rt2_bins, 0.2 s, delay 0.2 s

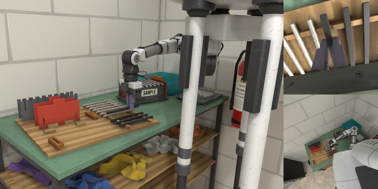R 470 207 61, 0 0 -100, -98 -21 0, 9. Base. Camera -523 687 413, 85 -46 -26, -47 -88 2

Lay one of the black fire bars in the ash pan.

0 156 107 148 128 128 130 255 128 128 128
